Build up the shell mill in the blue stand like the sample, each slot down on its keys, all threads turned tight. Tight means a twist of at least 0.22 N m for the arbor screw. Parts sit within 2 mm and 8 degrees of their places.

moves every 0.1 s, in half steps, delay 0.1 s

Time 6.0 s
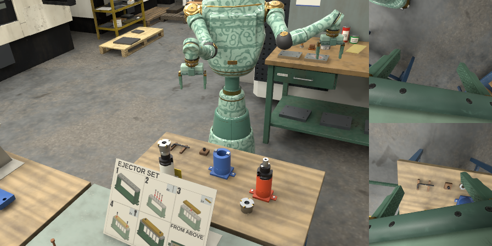C531 R502685649501600500599499489110e527657712 L692677703500600500599500488110e625642688

hold
R487498499502498510500 L500492494504502494500
R468496496505494528500 L497482482511504485500
R449494493507490547500 L492470471517506473500
R440490492508488562500 L488462462522508465500
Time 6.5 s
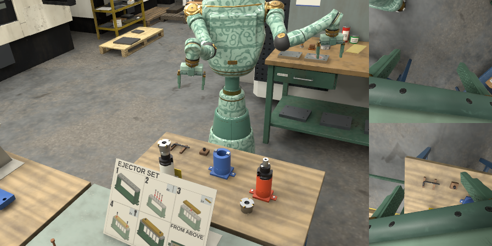C531 R497685649487599502599513492110e525658711 L692675700508600505599493486110e622644688

R441484494512484575500 L487458458525510457500
R446478494515478583500 L485454454529512451500
R453472496517476588500 L481452449531514444500
R462466496518474594500 L476448447530516438500
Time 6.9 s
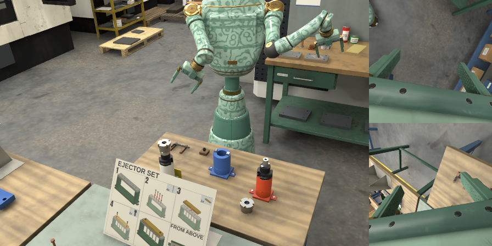C531 R485681647436577505577564507110e522661713 L689666690540589522590466474110e611656694

R472462496519474598500 L471444447532516430500
R485460495522474599500 L467442447532516426500
R496458495522476599500 L464442444532518422500
R507456495522476599500 L458440442532520415500
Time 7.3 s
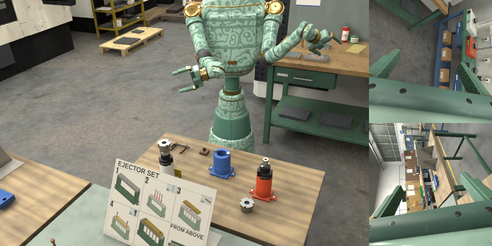C531 R480673646401515496514595529110e520670718 L682654679580551531560435453110e607671705

R514458498523478601500 L452440442530520412500
R522460500521482602500 L444440443529518408500
R527462502517484603500 L438440444527516404500
R533464501514484602500 L430444442527516402500
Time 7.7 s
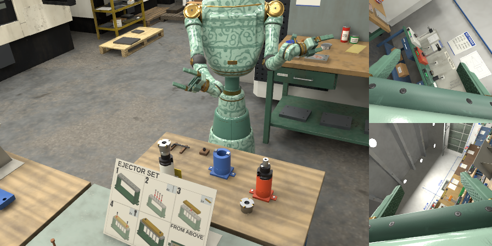C531 R484665645418447479443573539110e511678725 L671642666596485522504426433110e615683716

R537470506511486604500 L425448445525516399500
R541474509507488605500 L419452447522514396500
R542480513503490605500 L416456448517510395500
R543484515496490606500 L413464452515508394500
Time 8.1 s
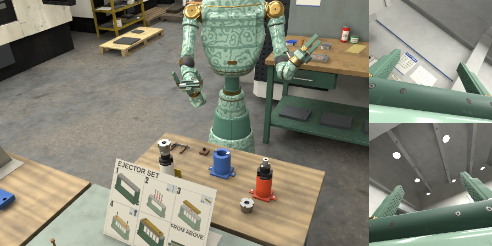C531 R492659646478408467407509535110e494681729 L655631655562422505451455425110e633687721

R542488517492490605500 L410470455510506394500
R540492522487490605500 L412478461506506394500
R536498528483488605500 L413486467500504392500
R532504530478486602500 L416494470496502391500
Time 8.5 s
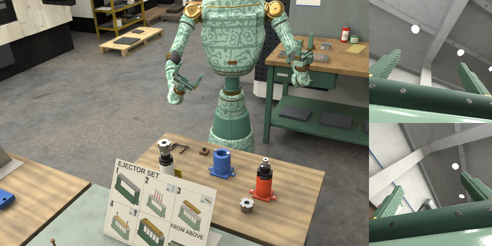C531 R501658650551418473423443530110e474674731 L636626645492400499431507428110e653680717

R526508532471482601500 L420500475492502393500
R524510536465480599500 L426506479488502392500
R516512539463476598500 L433512485482502395500
R508514540459474595500 L442516492478502394500
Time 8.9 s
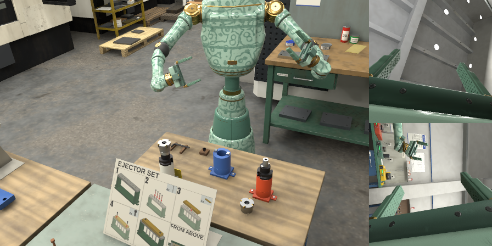C531 R507660656595470495475412539110e458659729 L618626640425434507451548427110e667662710

R502514540455468590500 L452520494476504395500
R497514540454464588500 L462524496472506397500
R492512538455460584500 L472524501471508399500
R487510536453458580500 L480524504469508400500
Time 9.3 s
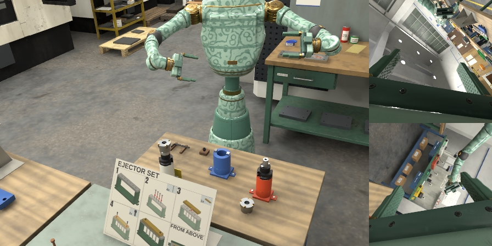C531 R508665664592536515518427565110e450641728 L607631640402504517488557418110e672641702

R482508536454454576500 L485520506466512404500
R480506534456452572500e492424501 L492518508467514405500
R476504532460452566500 L499516509469516411500
R475502528463454561500 L504512509471518415500
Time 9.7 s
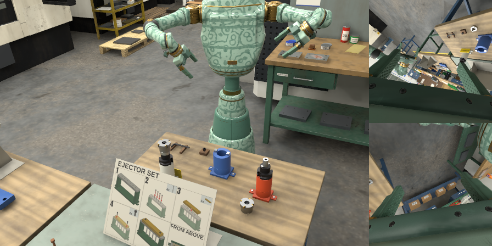C531 R504668671553583519522465591110e447625728 L604636641430570517512535407110e669620697

R478500526467456555500 L508506510471518421500
R480498524471458549500 L509502511474518426500
R482496520476464540500 L510500513480518437500
R485496517483470531500 L509500511485516448500
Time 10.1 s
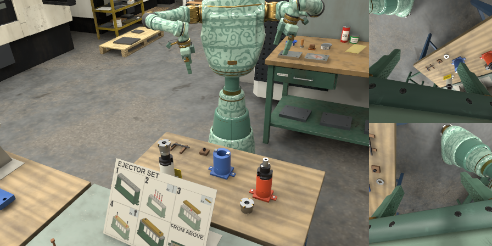C531 R499668677512599506499494600110e446615730 L606638643480598505511508401110e662604695

R490496513489482520500 L507500506491510467500
R496498506495492509500
hold
L501500502500500500500
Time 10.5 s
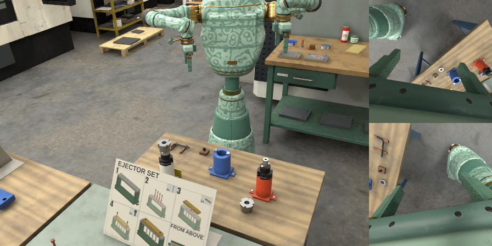C531 R497668679500600500488500599110e446611731 L607638644500600500506500400110e657597695

hold
hold
hold
hold
L499498503
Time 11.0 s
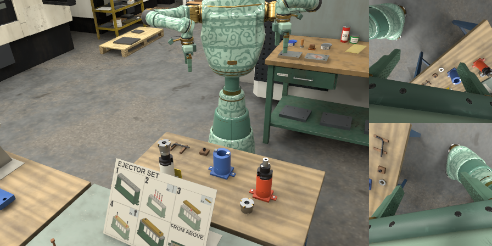C531 R497668678500600500488500599110e446611731 L607638644500600500506500400110e657597695

hold
hold
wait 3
B501501499
B503503497
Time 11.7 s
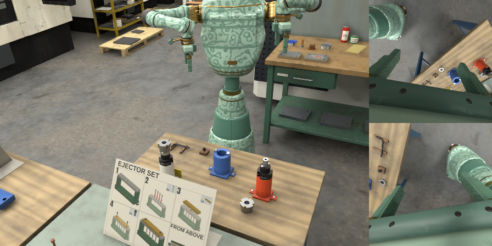C531 R497668678500600500488500599110e446611731 L607638644500600500506500400110e657597695

B505506495
B507509493
B508511490
B510513488
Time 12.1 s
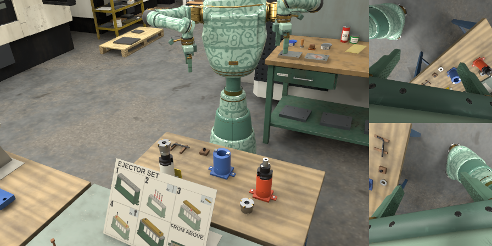C531 R498668677500600500490500600110e447611730 L607638641500600500504500400110e658597692

B512515487
L500500500 B514517485
B516519483
B518521481
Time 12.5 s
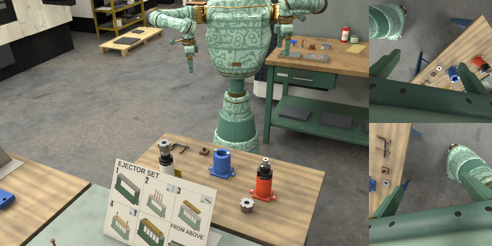C531 R500667674500600500494500600110e451611729 L607638633500600500500500400110e660597683

B519523480
B521525478
B522526476
B523528475
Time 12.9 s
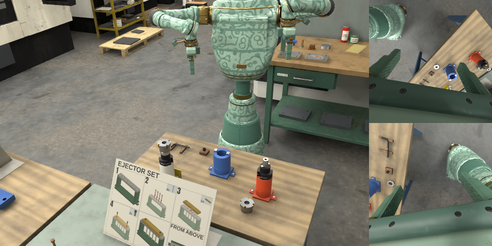C531 R502667669500600500501500600110e457611727 L607638622500600500494500400110e663597668

B524529474
B526530473
B527531472
B527533471
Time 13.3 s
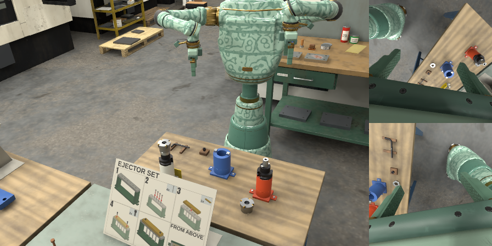C531 R505667662500600500508500600110e464611724 L605638607500600500486500401110e664597649

B528533470
B529534470
B529535469
B529535469
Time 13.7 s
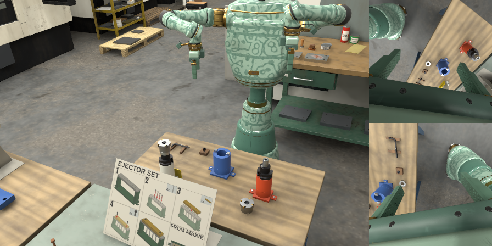C531 R507667654500600500517500599110e472611719 L602638590500600500477500403110e665597627

B530534469
B530534469
B529535469
B529535469
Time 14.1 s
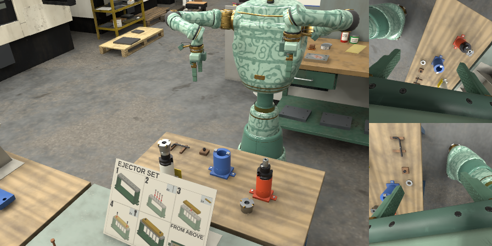C531 R508668645500600500526500596110e479611714 L597638573500600500468500405110e663597604

B529534469
B528533470
B528533471
B527532471
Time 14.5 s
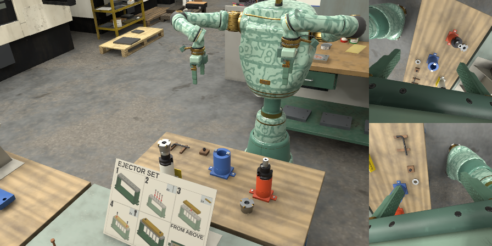C531 R509668637500600500535500594110e486611708 L591638557500600500460500408110e660597582

B526531472
B525529474
B524528475
B522527476
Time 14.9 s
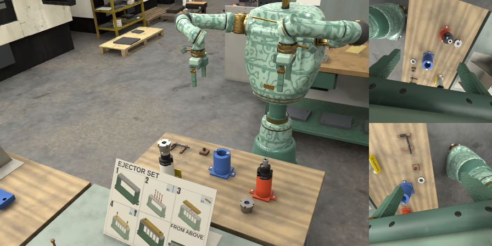C531 R509667630500600500542500591110e492611702 L584638543500600500452500412110e655597562

B521525478
B520523479
B518522481
B516520482
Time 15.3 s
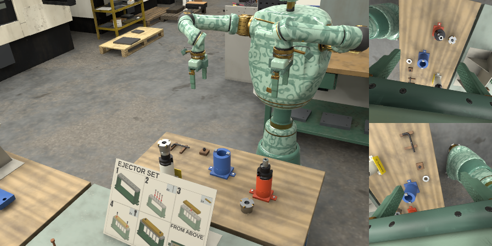C531 R509668624500600500548500588110e497611696 L578638532500600500447500415110e649597546

B514518484
B513516486
B511513488
B509511490
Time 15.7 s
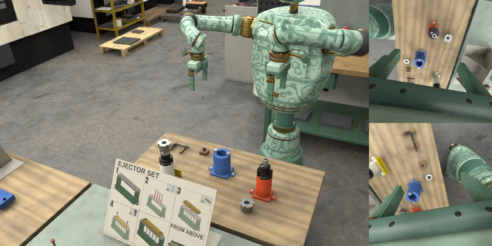C531 R508667620500600500552500585110e500611693 L573638525500600500443500418110e645597535

B507509492
B506507494
hold
B501502499
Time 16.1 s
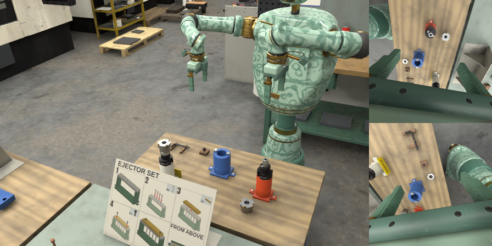C531 R508667618500600500554500584110e501611691 L571638522500600500441500419110e642597530

hold
hold
hold
hold
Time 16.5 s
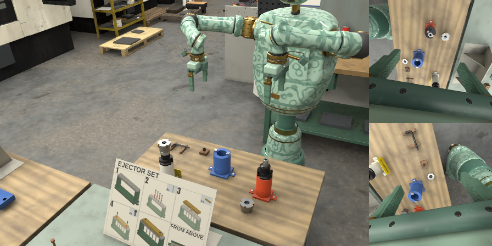C531 R508667618500600500554500584110e502611690 L571638522500600500441500419110e642597529

R500502500 L500502500
R501508502e498512501 L501508502e500508500
R501516502e497526499 L501516502e499518498
R500526500e496538500 L500526500e499528498
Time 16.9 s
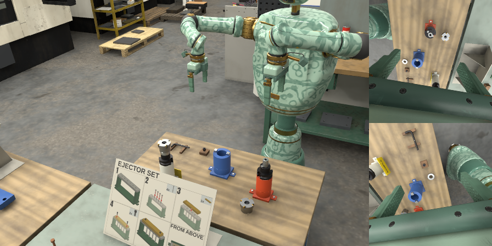C531 R508669618500600500554500584110e501612690 L571640522500600500441500419110e642598529

R500536500e495546498 L499536498e500536496
R500548500e495552498 L502548499e501544493
R502552499e495554498 L500552500e501548493
R503552501e495556498 L501552502e500548494
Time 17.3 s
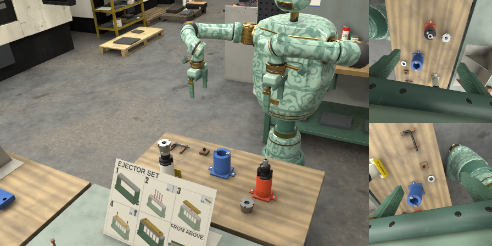C531 R508678617500600500554500584110e500621690 L571648522500600500441500419110e642605528

R500546500e493554499 L500546500e500546494
R500546500e495552498 L500546500e499548492
R501542502e495548498 L500542500e499544492
R501534502e495540498 L501534502e500536494
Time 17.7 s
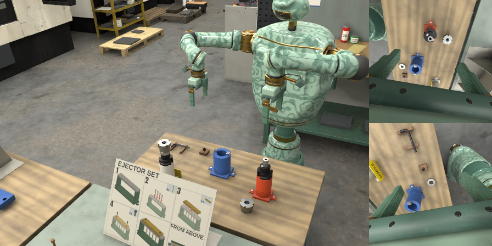C531 R508688617500600500554500584110e499633690 L571659521500600500441500419110e642616526

R500532500e495538498 L501532502e500536494
R500536500e494540496 L503536501e500538494
R500542500e492546497 L502542499502500499500e499542492
R500544500502500499500e492552497 L500544500e499546492
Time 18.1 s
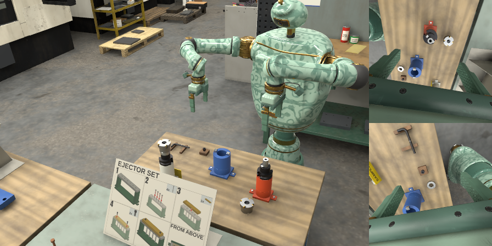C531 R508696617500600500554500584110e498642690 L571667521500600500441500419110e642624525

R503544501e492552497 L500544500e498546490
R503538501e493544499 L501538502e499540492
R501538502e493544499 L501538502e499540492
R500538500e493544499 L501538502e499542492
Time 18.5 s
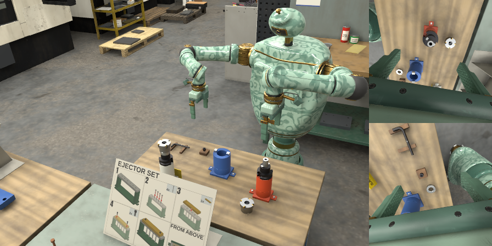C531 R508705617500600500554499584110e496652689 L571676521500600501441501419110e642633523

R500536500e493542499 L500536500e499540492
R500536500e493542499 L500536500e499540492
R503538501e491546499 L503538501e498540490
R503540501e491548499 L501540502e500542489
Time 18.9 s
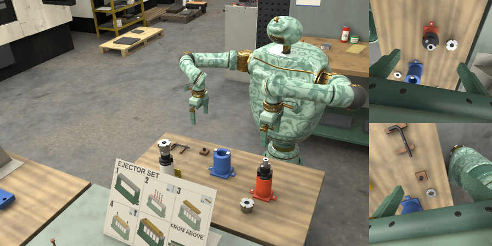C531 R508713617500600500554499584110e495662689 L571684521500600501441501419110e642642521

R500536500e491546499 L500538500e498542490
R500536500e491544499 L500536500e498542490
R503538501e490546498 L503536501e500542489
R503536501e490548498 L503536503e500542489
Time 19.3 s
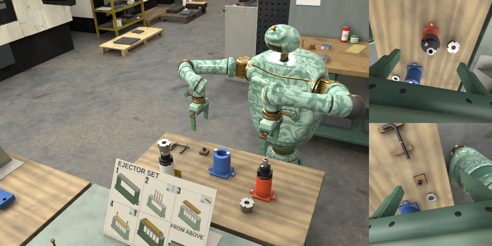C531 R508722617500600500554499584110e493671688 L571692521500600501441501419110e642651519

R500530500e490544498 L501530502e498538490
R501522502e491536499 L501520502e499530492
R501510502498500501500e496524500 L503510503498500501500e500518496
hold
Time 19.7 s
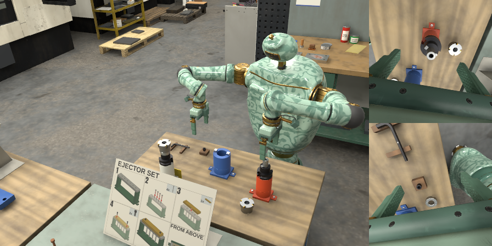C531 R508728617500600500554500584110e491680688 L571698521500600501441501419110e642659517

hold
R503502501
hold
L500500500
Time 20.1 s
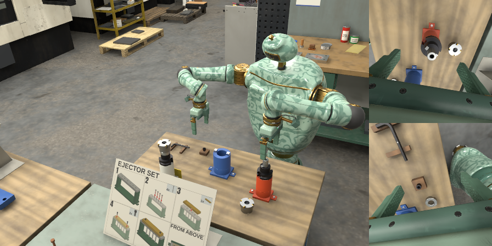C531 R508727618500600500554500584110e491682688 L571698522500600500441500419110e642660517

L500502500500500500465
L498508501
L496522502
L494536502500502500500
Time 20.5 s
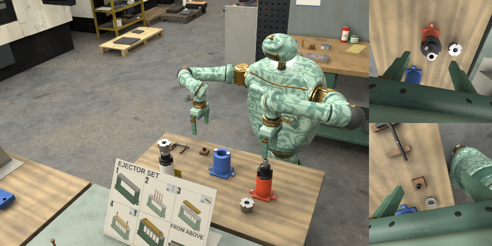C531 R508727618500600500554500584110e491682688 L571699522500600500441500419075e642660516

L492548501
L492554501
L492554501500502500500
L494550500
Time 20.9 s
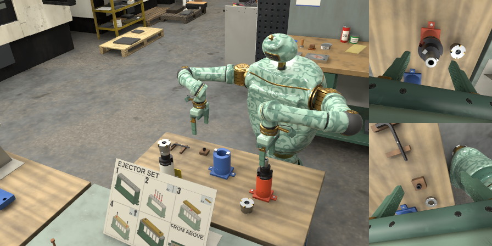C531 R508728617500600500554500584110e491682688 L569710522500600500440500420075e641665515

L496546500
L498540501
L500532500
L501522502
